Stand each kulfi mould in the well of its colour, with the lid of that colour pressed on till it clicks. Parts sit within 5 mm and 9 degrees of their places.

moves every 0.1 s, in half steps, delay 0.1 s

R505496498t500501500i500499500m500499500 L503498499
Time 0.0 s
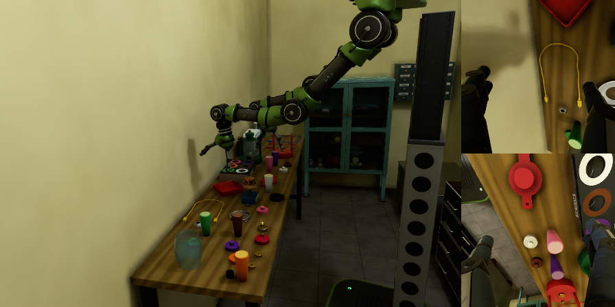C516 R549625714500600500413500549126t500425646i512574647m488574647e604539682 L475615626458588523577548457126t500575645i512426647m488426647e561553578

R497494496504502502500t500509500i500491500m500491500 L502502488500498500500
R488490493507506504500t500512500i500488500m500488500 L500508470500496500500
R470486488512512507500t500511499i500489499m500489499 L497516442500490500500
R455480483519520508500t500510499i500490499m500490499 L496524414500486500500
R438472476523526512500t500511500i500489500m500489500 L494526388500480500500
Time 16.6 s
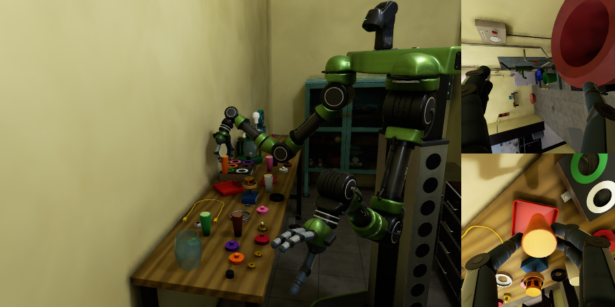C516 R484629683500600499574501567035t500474645i512526647m488526647e561615651 L523614413429533438525594522126t500575645i512426647m488426647e609633487

R526500646502520501500
R528500647502520501500
R527500644502518501500
R528498642502516501500 L503500499
R527498632502514501500
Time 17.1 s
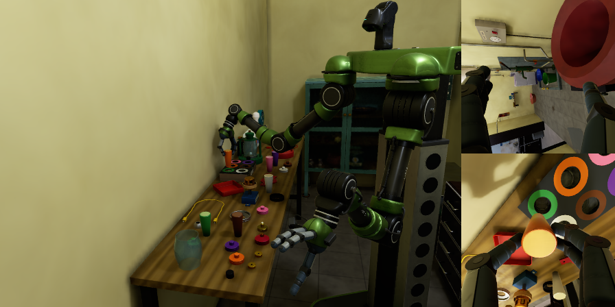C516 R489630713500600499583501556035t500474645i512526647m488526647e562607665 L523614413429533438525594522126t500575645i512426647m488426647e609633487

R524498617
R520498595502506501500
R515498569
R509496543
R507496522
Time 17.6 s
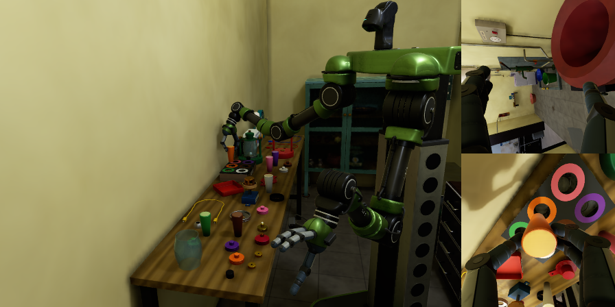C516 R493630734500600500586501551035t500474645i512526647m488526647e562595678 L523614413429533438525594522126t500575645i512426647m488426647e609633487

hold
hold
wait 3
R502496496
R501496494
hold
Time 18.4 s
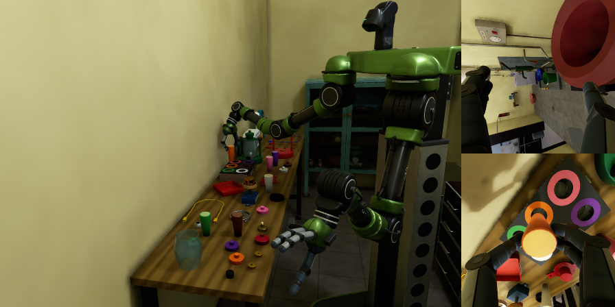C516 R493630736499600500586500551035t500474645i512526647m488526647e562593680 L523614413429533438525594522126t500575645i512426647m488426647e609633487

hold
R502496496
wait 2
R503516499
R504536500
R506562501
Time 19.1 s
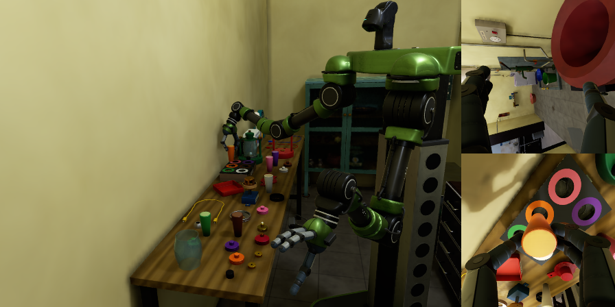C516 R493631736499600500586500551035t500474645i512526647m488526647e562593679 L523614413429533438525594522126t500575645i512426647m488426647e609633487

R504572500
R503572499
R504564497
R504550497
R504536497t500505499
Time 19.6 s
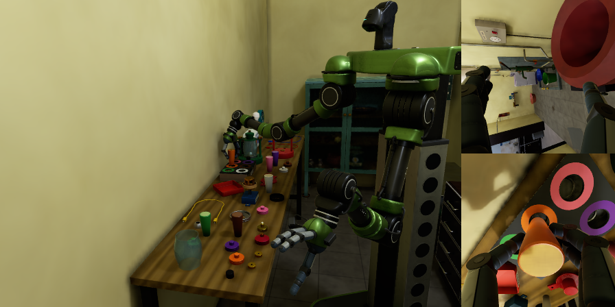C516 R493644736500600500586500551029t500477644i512522646m488522646e563596678 L523614413429533438525594522126t500575645i512426647m488426647e609633487

R503520499t500501500i500499500m500499500
Rt500498500i500502500m500502500
Rt500497500i500504500m500504500
Rt500496500i500505500m500505500
Rt500495500i500505500m500505500
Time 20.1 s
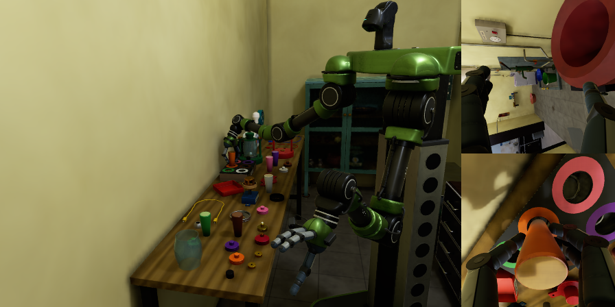C516 R493650736500600500586500551032t500475644i512524646m488524646e564596678 L523614413429533438525594522126t500575645i512426647m488426647e609633487

Rt500489500i500510500m500510500
R502498496t500488501
Rt500494501
hold
hold
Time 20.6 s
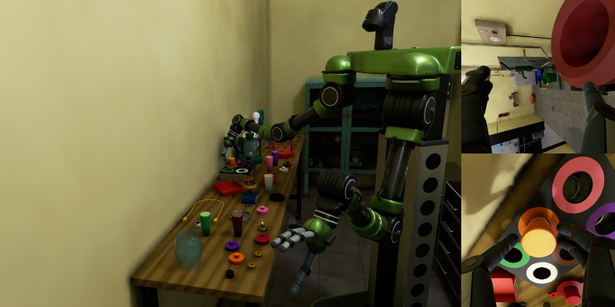C516 R493650736499600500586500551054t500463645i512534646m488534646e564596678 L523614413429533438525594522126t500575645i512426647m488426647e609633487

Rt500501500
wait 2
R504478497
R504458493
R503432472498500499500
R502420445496500498500
R503422411496500495500
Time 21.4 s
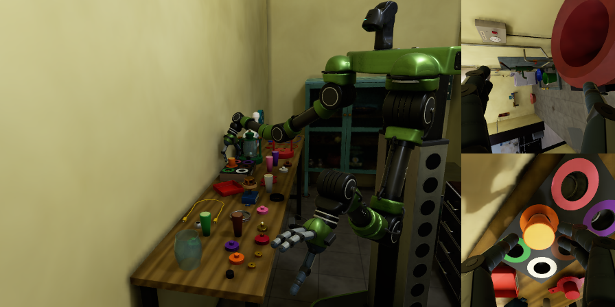C516 R493645735499600500586501551055t500463646i512535646m488535646e564597677 L523614413429533438525594522126t500575645i512426647m488426647e609633487

R502434383496500495500
R502454365
R499470354496496498500
R496484350498494499500
R494494350500494500500
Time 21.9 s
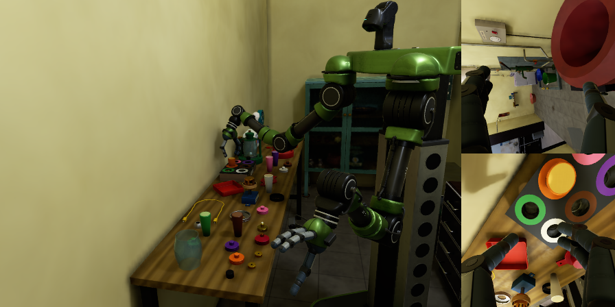C516 R493633713501600498586500552055t500463646i512535646m488535646e564609666 L523614413429533438525594522126t500575645i512426647m488426647e609633487

R492504350502494501500
R492510350502492501500
R489514351501490503500
R489514351501490503500
R491516352501488503500
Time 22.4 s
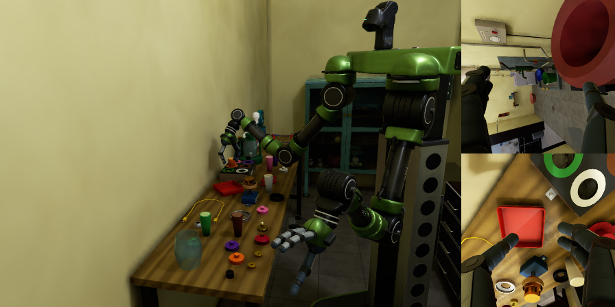C516 R491633685501600499583500555055t500463646i512535646m488535646e567620649 L523614413429533438525594522126t500575645i512426647m488426647e609633487

R493516351502488501500
R495516352502486501500
R495514352502484501500
R498512351499482502500
R501510351499480502500
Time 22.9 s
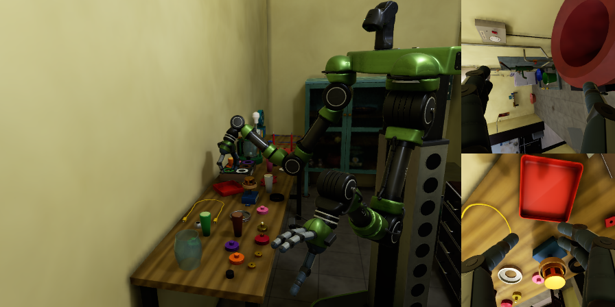C516 R489636655500600501578499562055t500463646i512535646m488535646e571627635 L523614413429533438525594522126t500575645i512426647m488426647e609633487

R504508352498480499500
R507506352498478499500
R509502353498478499500
R511500352498476499500
R513498353498474499500
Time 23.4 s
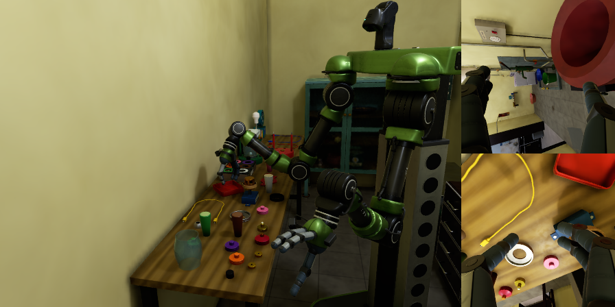C516 R489639622500600501568499574055t500463646i512535646m488535646e573630623 L523614413429533438525594522126t500575645i512426647m488426647e609633487

R515498354496472498500
R517498355496472498500
R517496355496472498500
R518496353498470499500
R518498353498470499500
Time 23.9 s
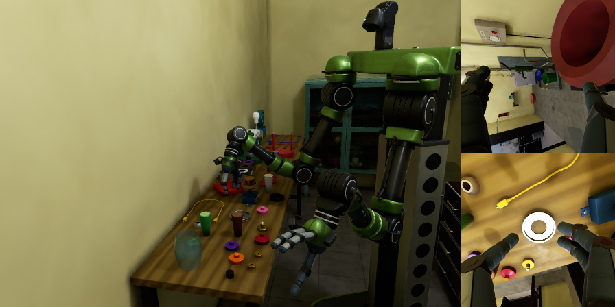C516 R492638592501600500552499585055t500463646i512535646m488535646e573630613 L523614413429533438525594522126t500575645i512426647m488426647e609633487

R518500356500472500500
R517500362499474502500
R515502374499478502500
R514504394499482502500
R511502420
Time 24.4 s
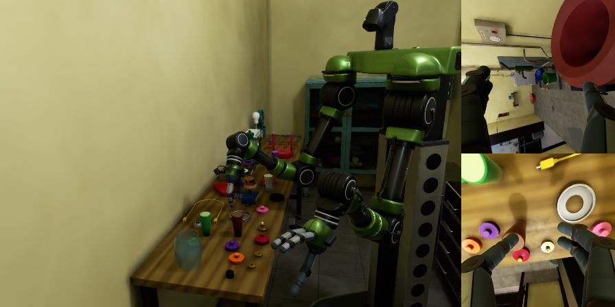C516 R495639563501600501535499594055t500463646i512535646m488535646e571628602 L523614413429533438525594522126t500575645i512426647m488426647e609633487

R510502444499494502500
R505502469
R503500486
hold
hold
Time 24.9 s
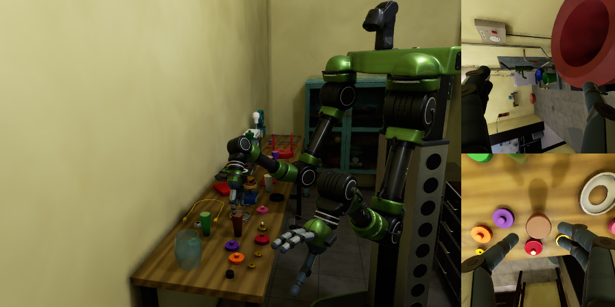C516 R497639551500600501530499595055t500463646i512535646m488535646e571627598 L523614413429533438525594522126t500575645i512426647m488426647e609633487

hold
hold
hold
R502500505
R501500507
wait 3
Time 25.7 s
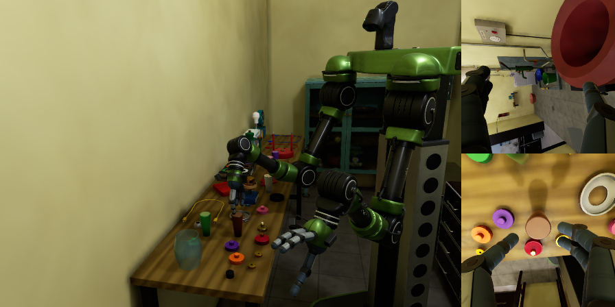C516 R496639551500600501530500595055t500463646i512535646m488535646e571627598 L523614413429533438525594522126t500575645i512426647m488426647e609633487

R502512501
R501528503
R501546503
R501554503498500499500t500504500i500496500m500496500
R501550503t500505500i500495500m500495500
R502538501t500505500
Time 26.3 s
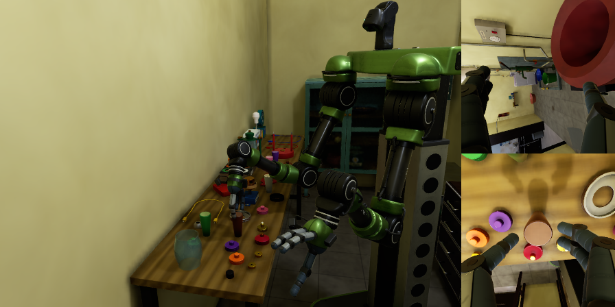C516 R496645551500600501530499595054t500464646i512535646m488535646e573628599 L523614413429533438525594522126t500575645i512426647m488426647e609633487

R502522501t500505500i500495500m500495500
R502510501t500505500i500495500m500495500
Rt500505500i500495500m500495500
Rt500505500i500495500m500495500
Rt500501500i500495500m500501500
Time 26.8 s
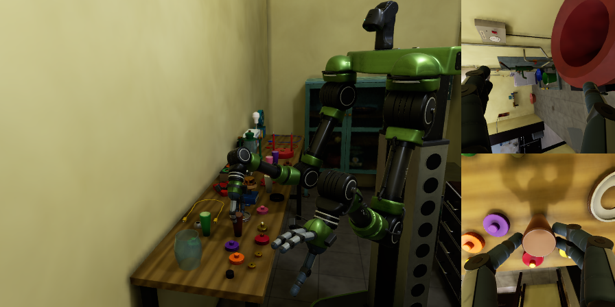C516 R496651551500600500530500595039t500471646i512527646m488528646e574629600 L523614413429533438525594522126t500575645i512426647m488426647e609633487

Rt500503499i500499500m500498500
Rt500507498i500497499m500495499
Rt500511497i500494498m500492498
R503490504i500493498
R502472505500502500500i500492498m500492498
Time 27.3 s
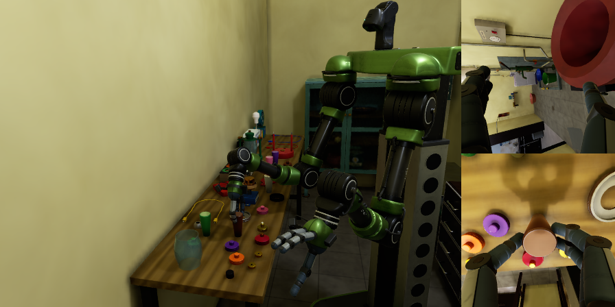C516 R496651551500600500530500595036t500474645i512526646m488527647e574629600 L523614413429533438525594522126t500575645i512426647m488426647e609633487

R501454523500506500500
R499442552500514500500
R501442587500520500500
R500446614500524500500
R501454630500524500500
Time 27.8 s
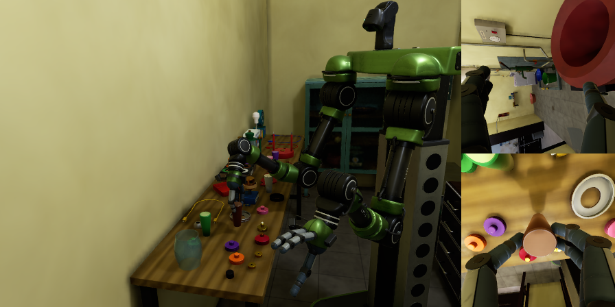C516 R496641560500600500537500593036t500474645i512526646m488527646e573629601 L523614413429533438525594522126t500575645i512426647m488426647e609633487

R501460639500524500500
R499466642500524500500
R500470643503524499500
R499474642503524499500
R498478644503524499500
